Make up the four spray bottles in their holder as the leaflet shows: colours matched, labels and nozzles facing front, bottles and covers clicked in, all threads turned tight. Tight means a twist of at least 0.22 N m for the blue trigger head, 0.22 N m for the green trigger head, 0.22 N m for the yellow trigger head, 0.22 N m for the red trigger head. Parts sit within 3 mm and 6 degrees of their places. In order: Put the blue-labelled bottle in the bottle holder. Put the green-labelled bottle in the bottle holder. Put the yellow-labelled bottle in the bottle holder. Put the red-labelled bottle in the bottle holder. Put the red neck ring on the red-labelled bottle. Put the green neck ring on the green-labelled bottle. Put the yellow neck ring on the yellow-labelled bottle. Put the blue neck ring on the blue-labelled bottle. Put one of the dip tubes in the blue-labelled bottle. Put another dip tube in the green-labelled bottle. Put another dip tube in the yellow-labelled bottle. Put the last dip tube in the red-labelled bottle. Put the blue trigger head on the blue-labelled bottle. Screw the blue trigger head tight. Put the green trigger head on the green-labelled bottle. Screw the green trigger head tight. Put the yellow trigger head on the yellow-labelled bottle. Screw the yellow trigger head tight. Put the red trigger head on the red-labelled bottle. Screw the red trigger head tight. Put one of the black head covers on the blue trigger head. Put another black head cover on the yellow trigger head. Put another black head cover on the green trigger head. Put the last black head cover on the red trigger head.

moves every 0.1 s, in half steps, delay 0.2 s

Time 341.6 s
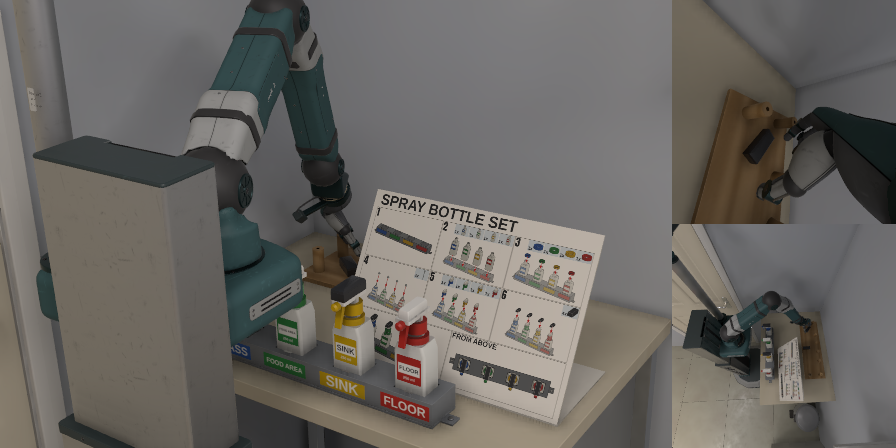C522 R501704727545589504474509596051t515502624i515592625m506544574e475576657

hold
hold
hold
hold
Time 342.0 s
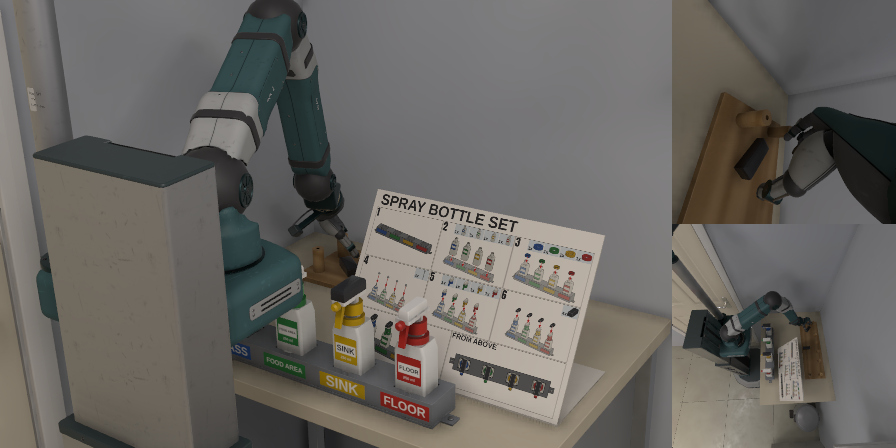C522 R499706730548586515470500596051t515502624i515592625m506544574e474579659

hold
R500516500499502501500
R500530500499504504500
R500534500499504504500
R500530500
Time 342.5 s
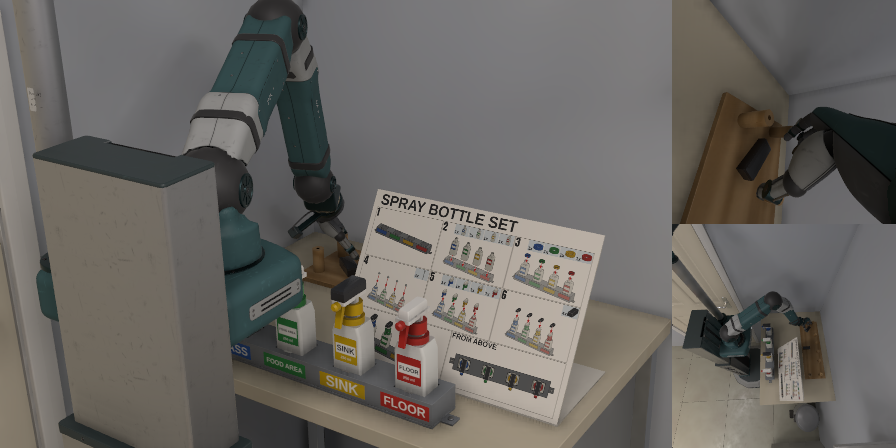C522 R499708730548587514471500596051t515502624i515592625m506544574e474580659

R500526500499502501500
R500522500
R500516500
R500510500t500506500i500494500
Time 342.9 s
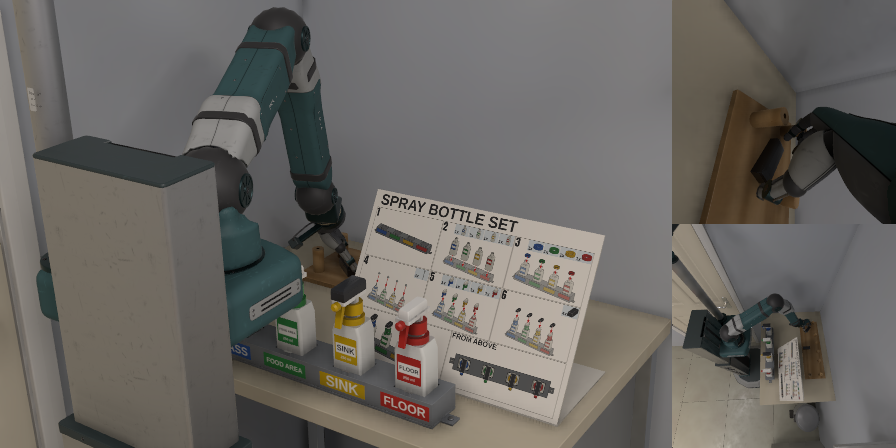C522 R499714730546588513473500596051t515502624i515592625m506544574e475585662

hold
Ri500494500
Rt500505500i500494500
Rt500505500i500494500
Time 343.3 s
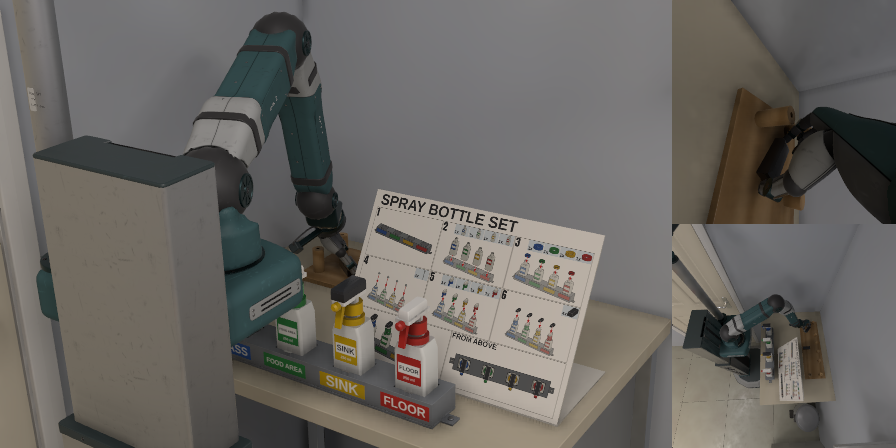C522 R499716730546588513473500596044t515506624i515587625m506544574e475587663

Ri500495500
Rt500502500i501498500
Rt500503500i501496500m500500498
R501500499500502503500t500504500i501495500m500500497
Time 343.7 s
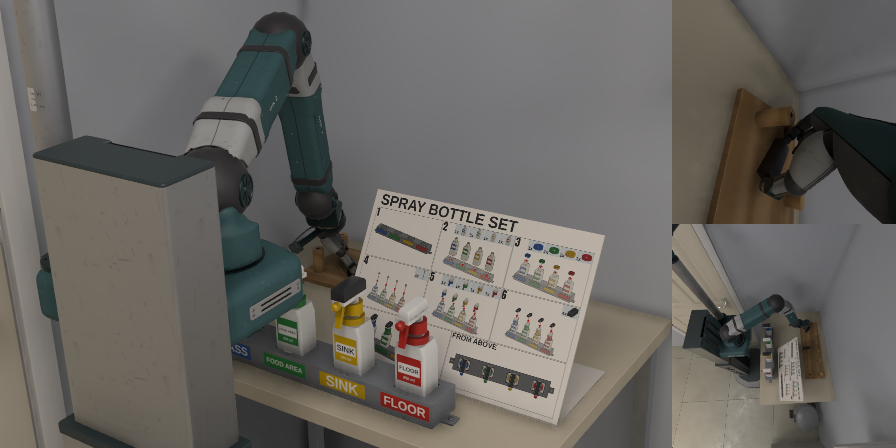C522 R499716730546588513473500596039t515509624i514583625m506544574e475587663

R503500500498516514500m500500497
R506498503495530528500m500500497
R506498505495538534500
R506498503495540534500
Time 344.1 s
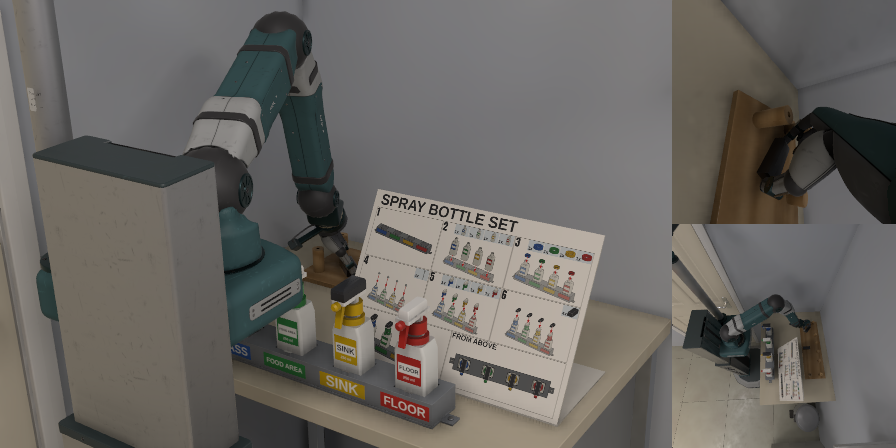C522 R499716730540591509480499598039t514509624i515582625m506544571e476587662

R506498503498540534500
R506500500502542532500t502504500m500500498
R506500500504542531500
R507500498507544531500
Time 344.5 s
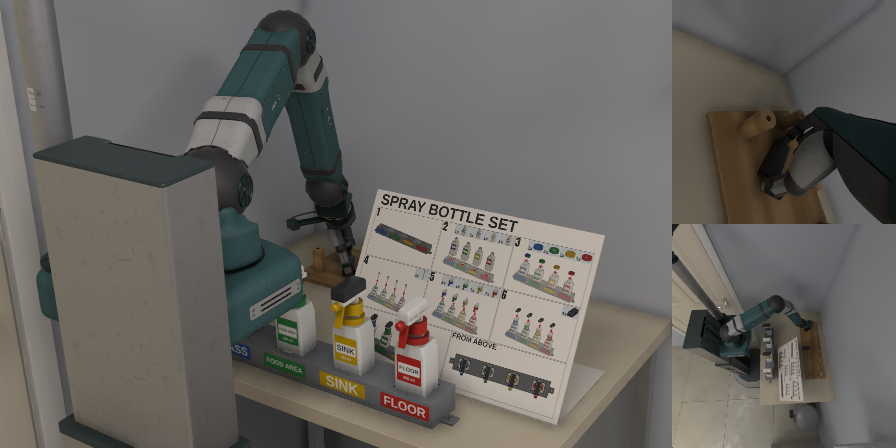C522 R499715730517598499510500600039t514509624i515582625m506544570e477586662

R507500498509544528500
R506502497512542528500
R504502496513542526500
R504502496515542528500
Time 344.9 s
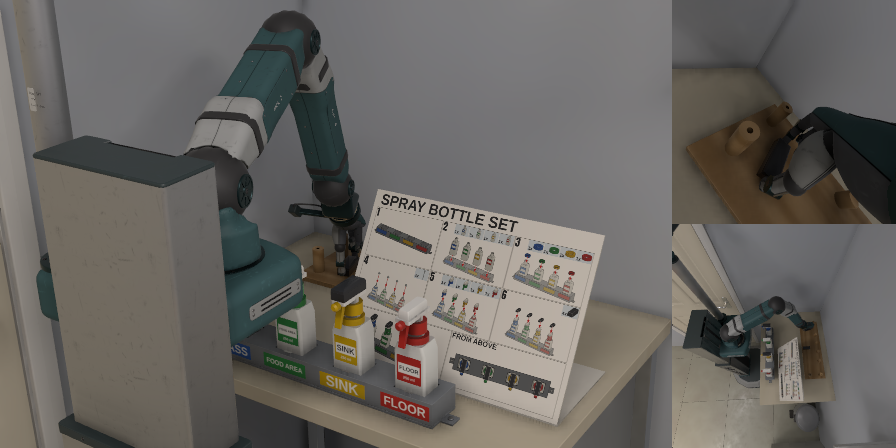C522 R500715730495600503540499591039t516509624i515582625m506544568e479586661

R504500496519542526500
R505502494519538524500
R504502496513524515500
hold
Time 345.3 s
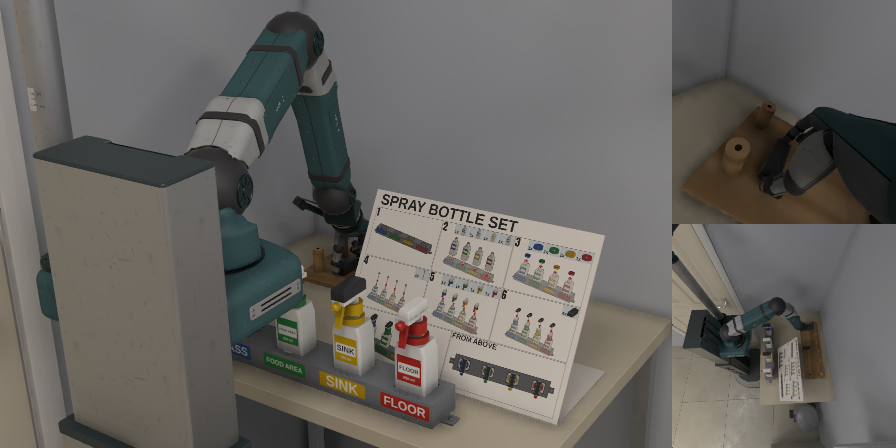C522 R500715730479596519566500575039t516509624i515582625m506544568e481587661

hold
hold
Rt500509500i500491500
R500498500t501516499i501485499m500500499
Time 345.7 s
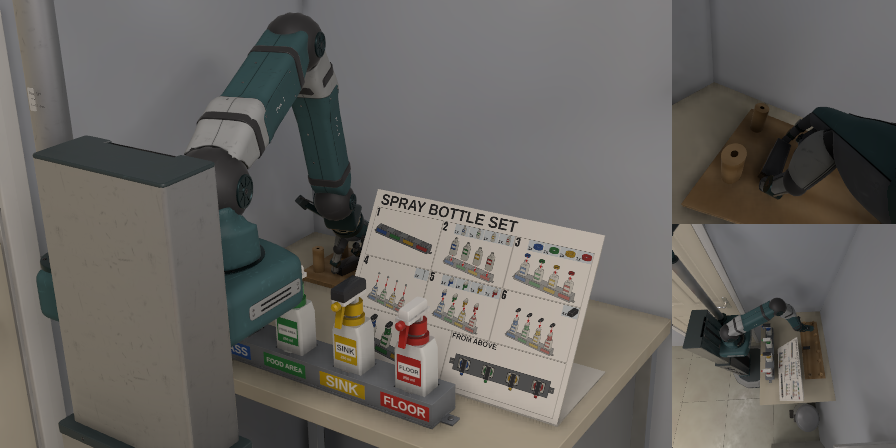C522 R500716730476594524571500570039t516509624i515582625m506544568e481587661

R500480500497496497500t501520498i501481498m500501498
R497460497491490495500m500500497
R492444485478472485500t501520498i502481497m500500497
R488438466465454476500m500500497
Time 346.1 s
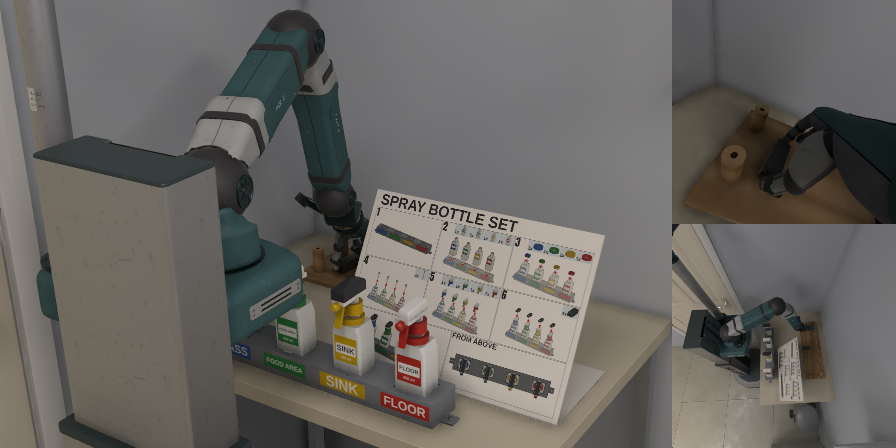C522 R500713730477595522570500572038t516510624i515581626m506544566e481586660

R482436450460440473500m500501498
R477438440457434473500
R474440437457430476500
R471444434458428480500
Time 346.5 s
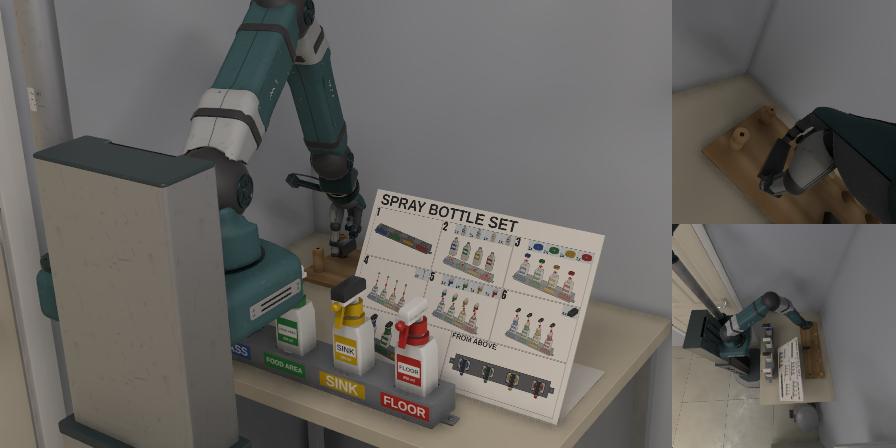C522 R497701721491599493542510590038t516510624i516581625m506545563e478573654

R471448431458424483500
R470452430460422487500
R470452430462422491500
R471454429462420494500
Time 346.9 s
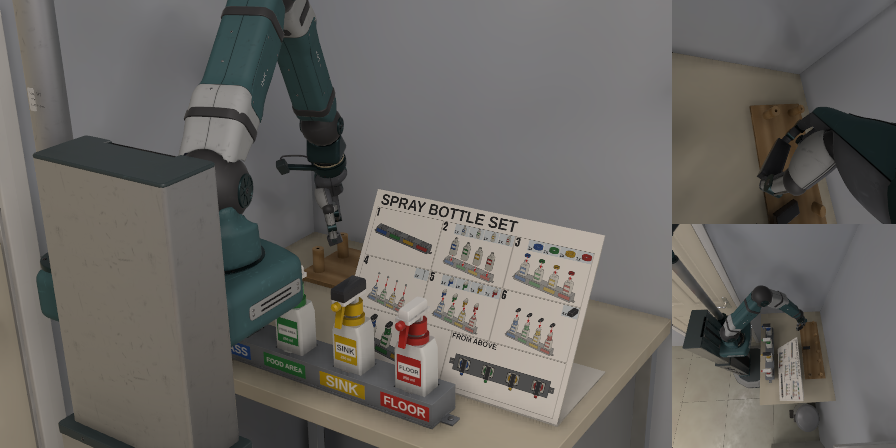C522 R492689706516593466495535594038t516510625i516581625m506545563e472562645

R471456426463418498500
R472458424465418502500
R474458423465418505500
R475460419465418511500
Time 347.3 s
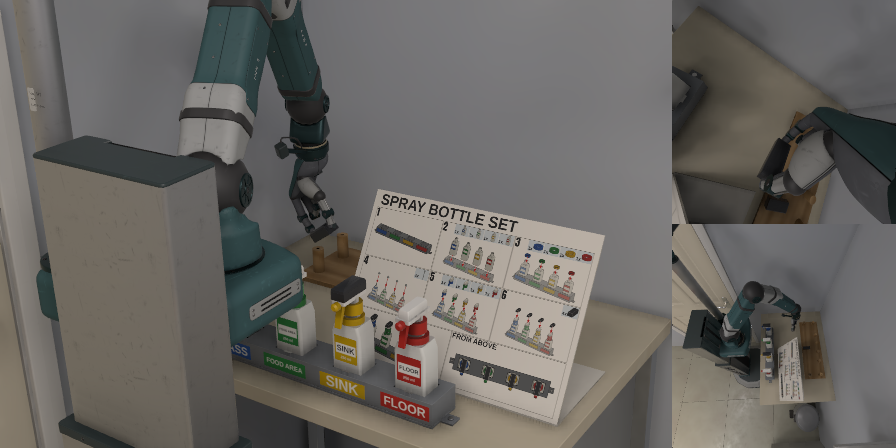C522 R487679690542582461449556565038t516510625i516581625m506545563e468554639

R476462417466420515500
R478462416468422519500
R481464416471426522500
R482466414471430525500
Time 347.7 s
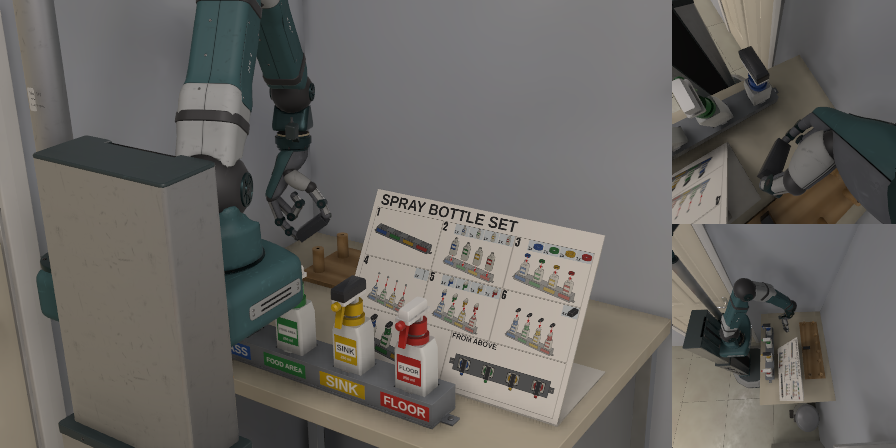C522 R482671674555579472420560511038t516510625i516581625m506545563e464549631

R485470417472436526500
R486474421475442529500
R491480425478450529500
R491486431480456527500
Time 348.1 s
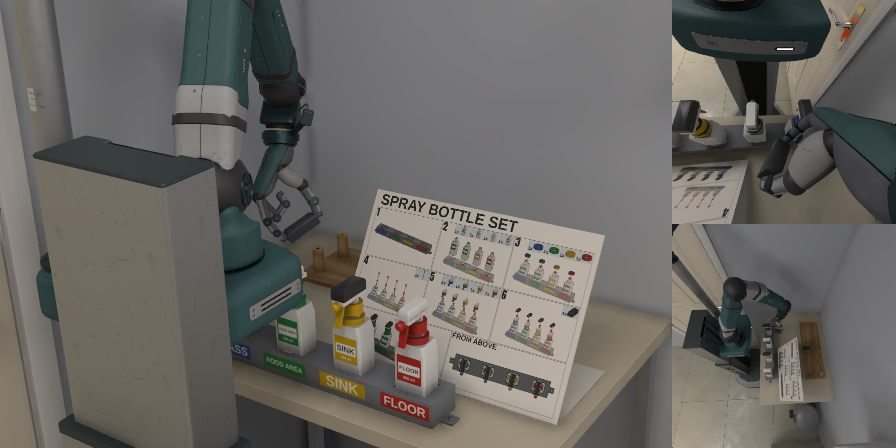C522 R478664657551585484418542460038t516510625i516581625m506545563e461544623

R493492438482464527500
R494496445484468526500
R497500453488474524500
R499506460489480523500
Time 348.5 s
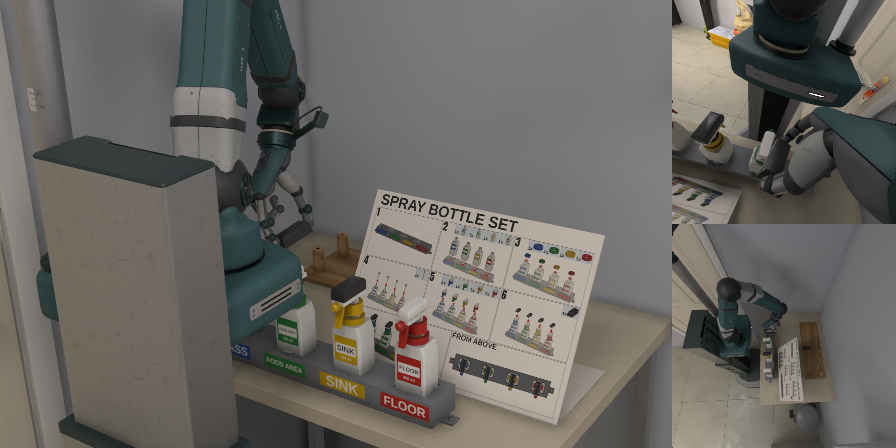C522 R476662643537592487429520433038t516510625i516581625m506545563e460542617

R499510469491484519500
R499514480493486516500
R498514487495490511500
R500514492496494507500
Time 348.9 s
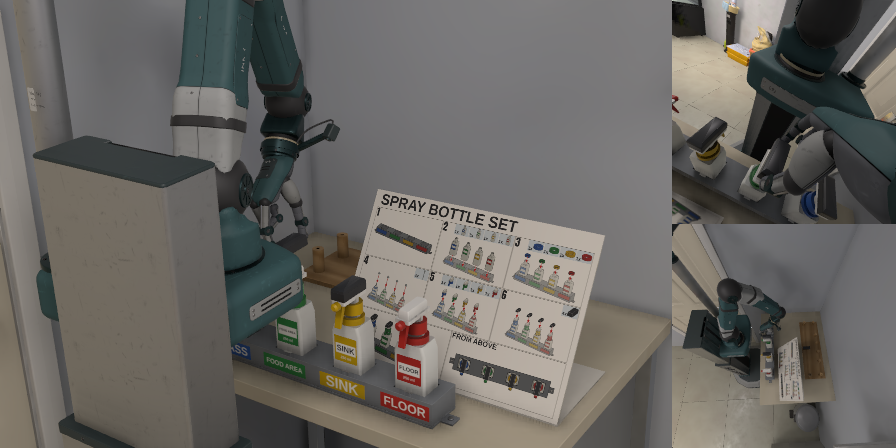C522 R475663636525596486438504422038t516510625i516581625m506545563e462542617

R500512497
R500508500
hold
hold
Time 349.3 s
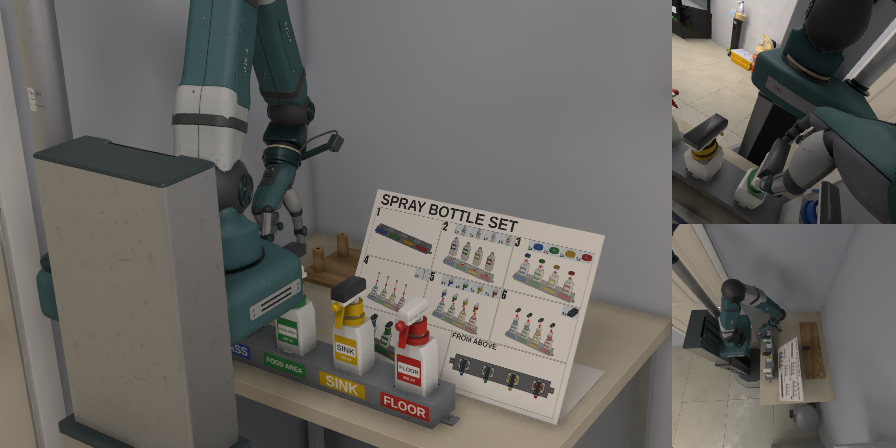C522 R475666634521597485441500419038t516510625i516581625m506545563e463543620

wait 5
R500508500499502499500
R500518500497502497500
R500520500
R500514500
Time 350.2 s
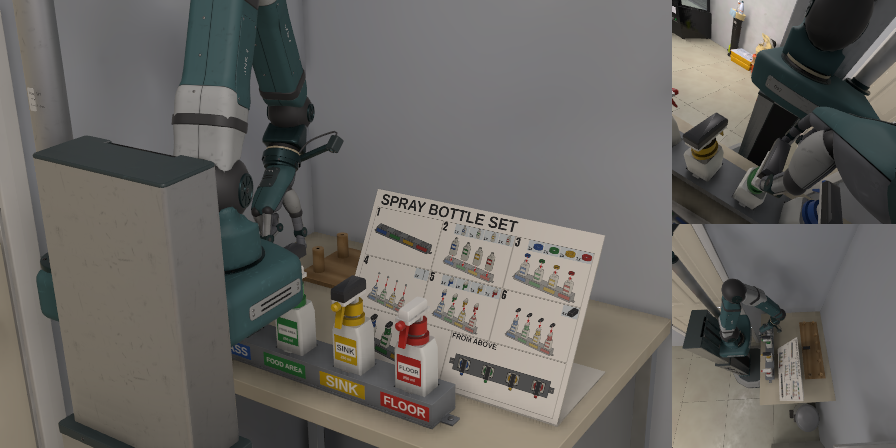C522 R475667634521597484440500420038t516510625i516581625m506545563e463543621

R501512499500500500500
R501512499
R500512500
R500510500
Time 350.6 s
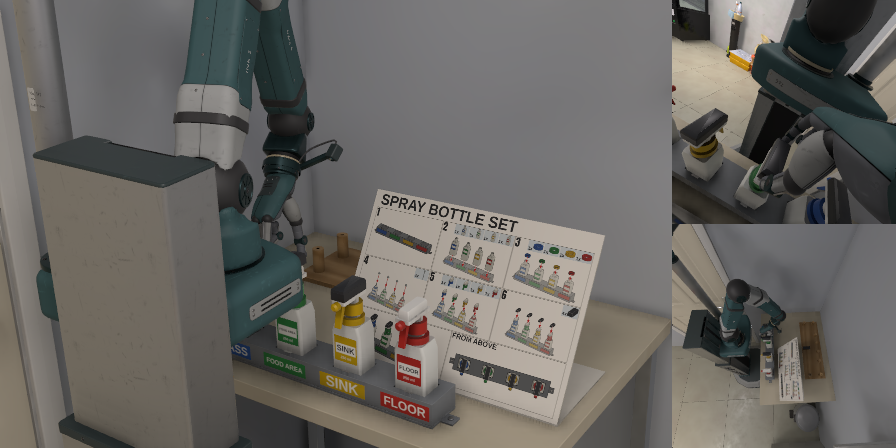C522 R475670634521596483440499420038t516510625i516581625m506545563e464545624

R501510499
R501512499
R501514499
R500512500
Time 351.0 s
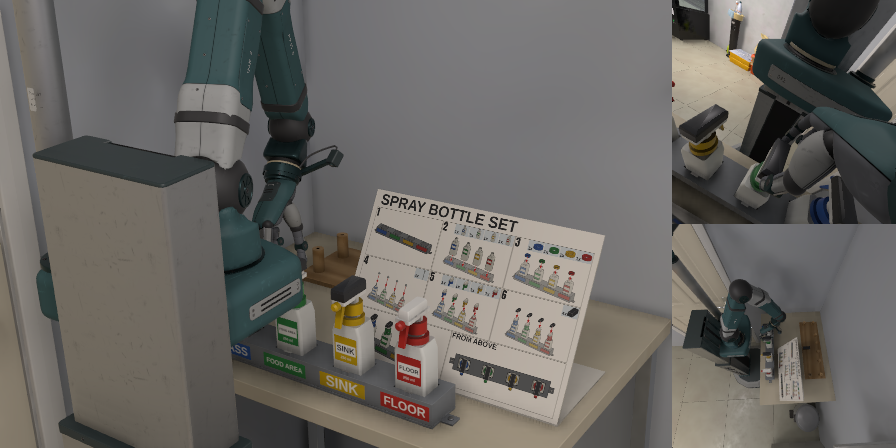C522 R475673634521596483440499420038t516510625i516581625m506545563e465546626

R500514500
R500518500
R501518501
R503518500
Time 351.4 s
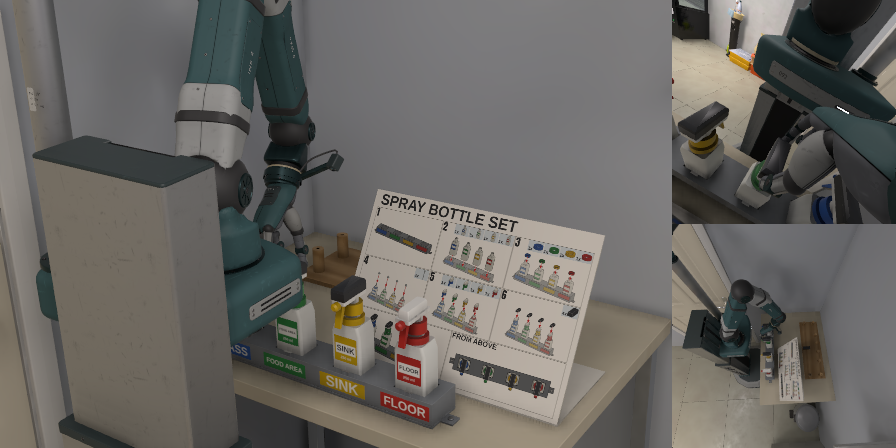C522 R475674634521596483440499420038t516510624i516581625m506545563e465547628

hold
hold
hold
R501508501500500500500t499510499i500490499
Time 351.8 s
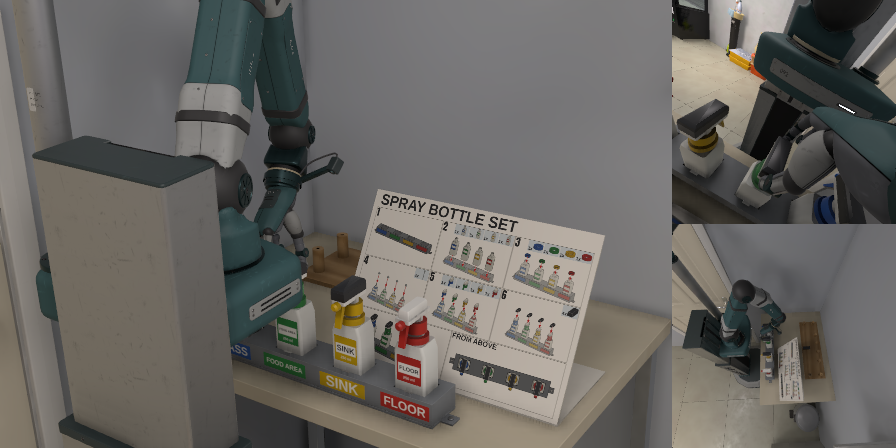C522 R475676634521596483440499420038t517510624i516581625m506545563e466548629

R501504501t501500500i500499500
R503502500t500498500i500502500
R501498499t500496500i500504500
Rt499492500i500509500m500499503
R500496500t499492500i500510500m500499506
R500486500t499496500i500506500
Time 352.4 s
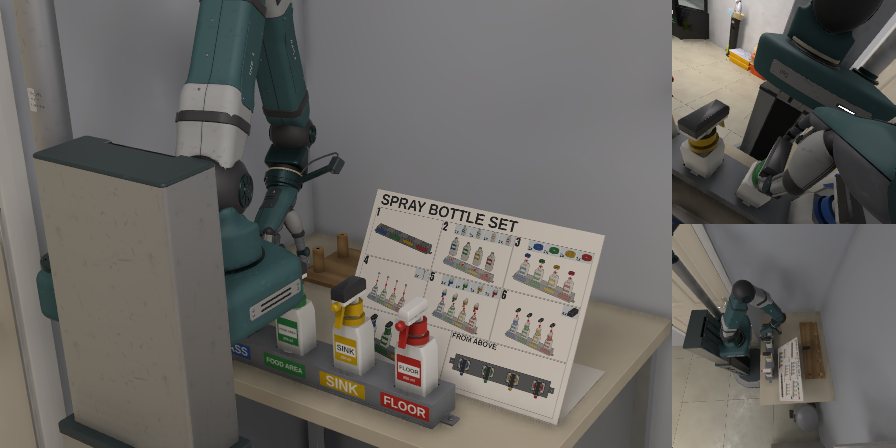C522 R475675634521596483440499420043t517507624i516584625m506545563e466548629

R501476501t499500500m500500506
R500476500i499499500m500500506
R500482500
R500490500
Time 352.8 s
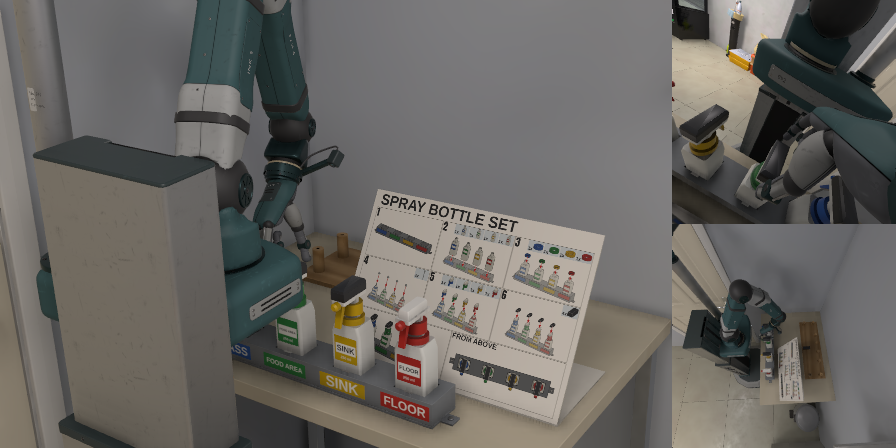C522 R475672634521596483440499420052t516501624i516592625m506544570e465546626

hold
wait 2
R500498500
R500488500e500488500
R500476500e501474501
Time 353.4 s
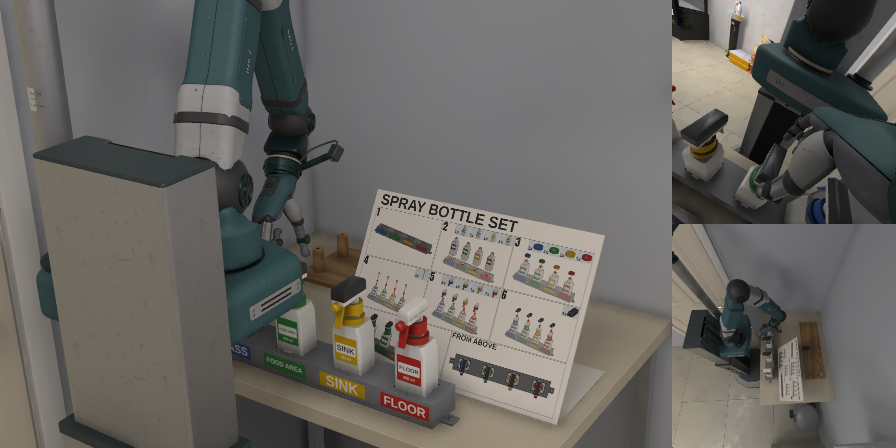C522 R475670634521596483440499420051t515502624i515592625m506544574e464545624

R500464500e500462503
R500454500e500456497
R500444500e497450489
R501448499e498454493
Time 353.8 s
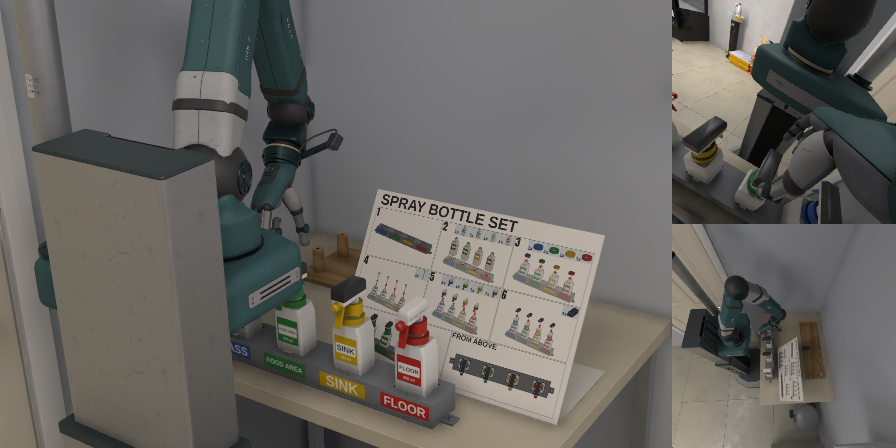C522 R475664634521596483440499420051t515502624i515592625m506544574e464540624

R501456499e500456500
R500460500e502458504
R500458500e500458503
R500456500e500458500
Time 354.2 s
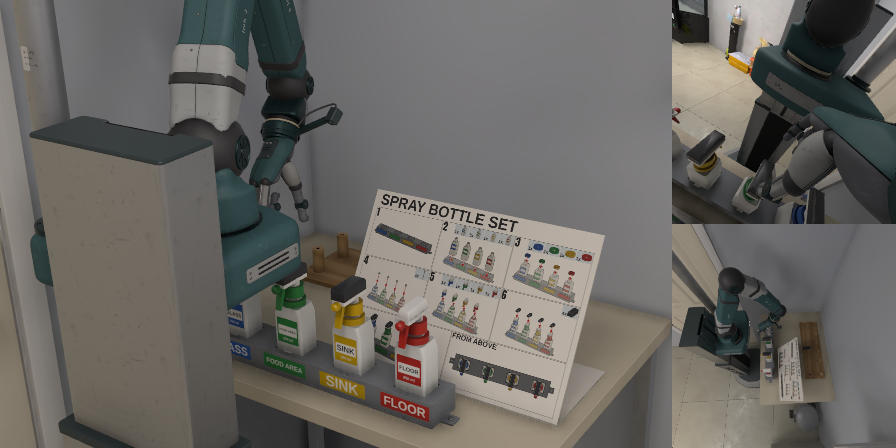C522 R475653634521596483440499420051t515502624i515592625m506544574e464530622

R500458500e500458500
R500460500e501458501
R500458500e500458500
R500456500e500458500
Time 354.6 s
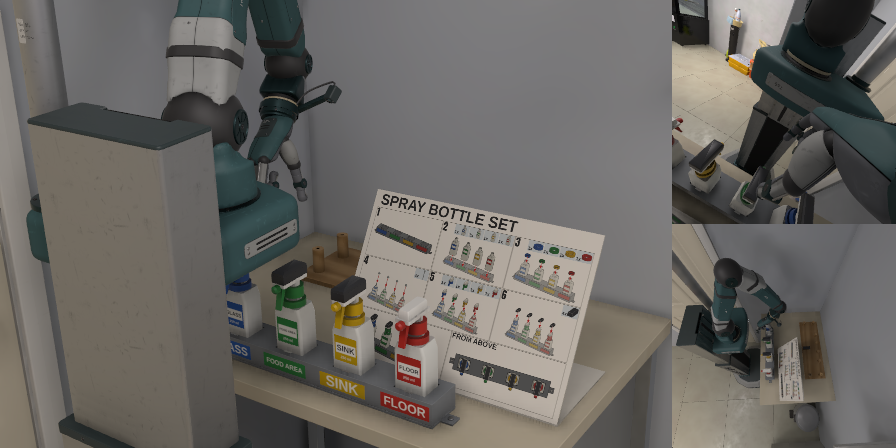C522 R475644634521596483440499420051t515502624i515592625m506544574e464521623

R501456499e500458500
R501458499e501458501
R500464500e503460506
R500472500e503464514
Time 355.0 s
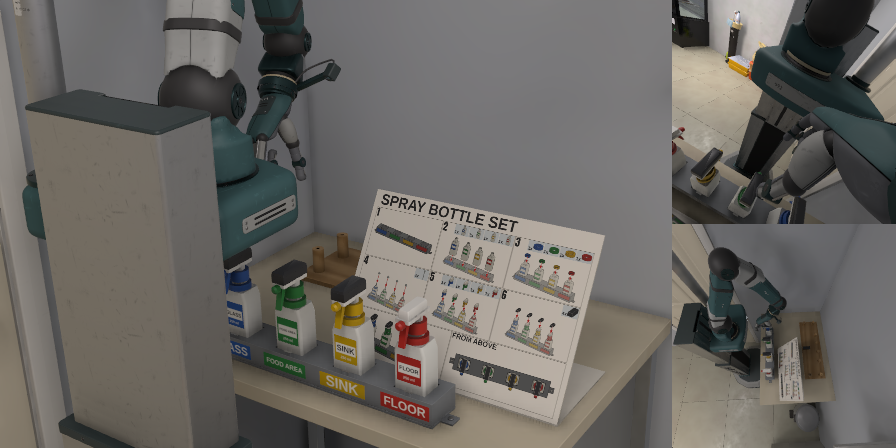C522 R475635634521596483440499420051t515502624i515592625m506544574e464512622

R500484500e502478510
hold
hold
hold
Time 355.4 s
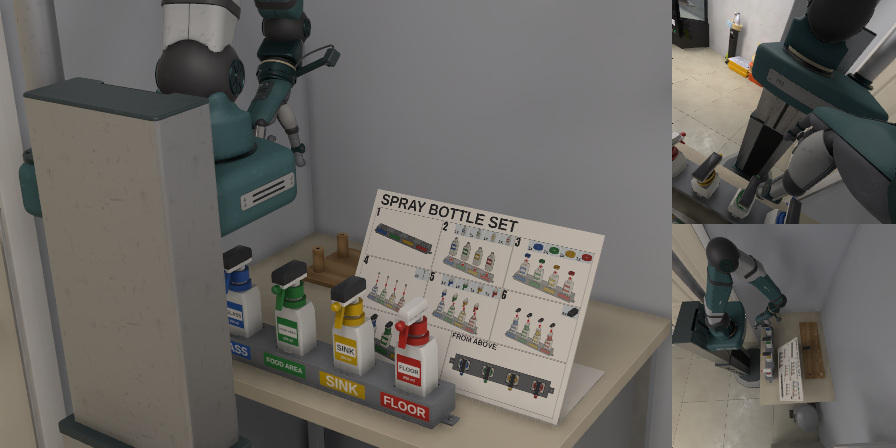C522 R475630634521596483440499420051t515502624i515592625m506544574e464505624

hold
hold
B497500500
B488500500
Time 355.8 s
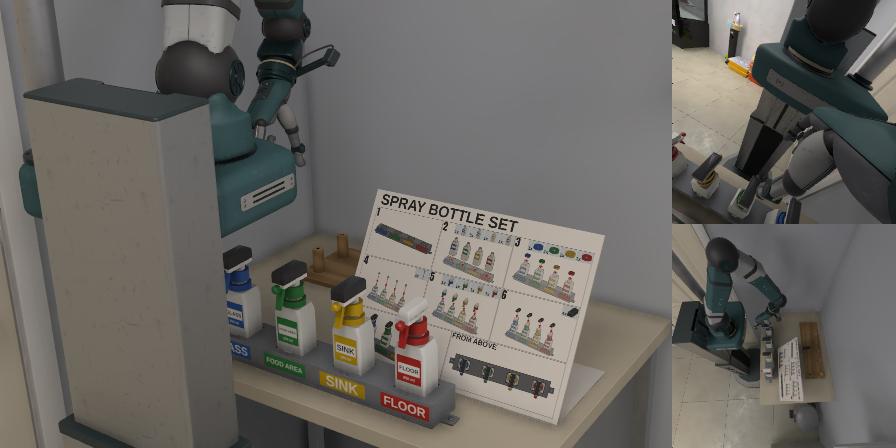C522 R475630634521596483440499420051t515502624i515592625m506544574e464505624

B474500500
B461500500
B450500500
B442500500
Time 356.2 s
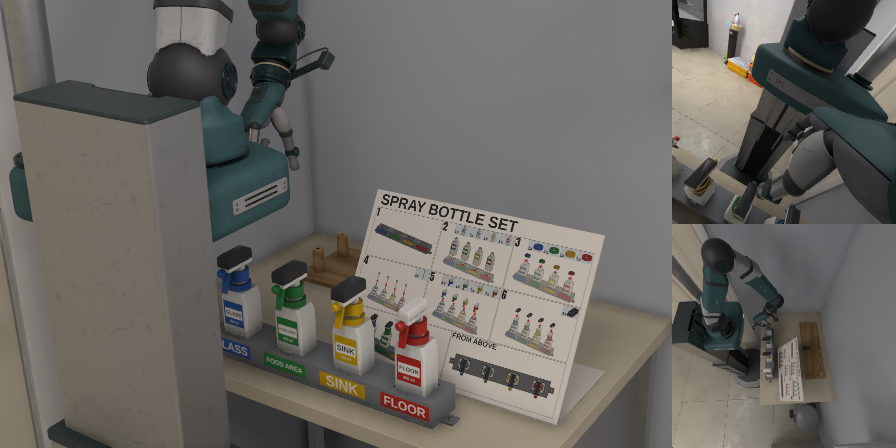C522 R471630629521596483440499420051t515502624i515592625m506544574e461505620

B437500500
B436500500
B437500500
B442500500
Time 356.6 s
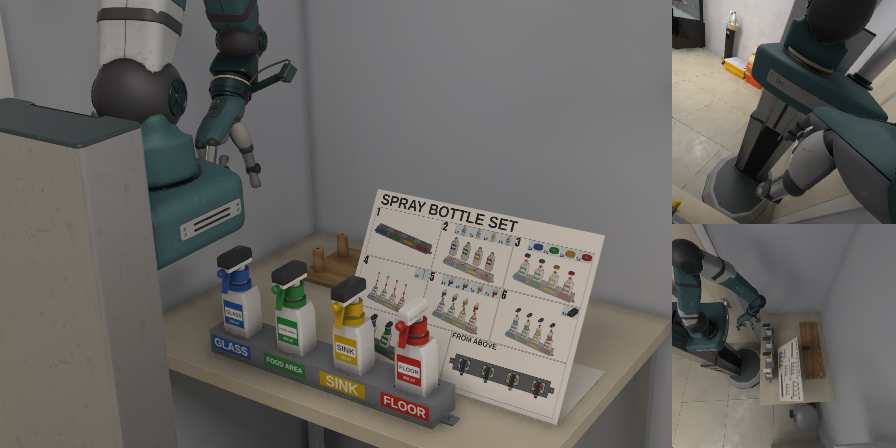C522 R456630608521596483440499420051t515502624i515592625m506544574e448505601

B450500500
B461500500
B474500500
B488500500
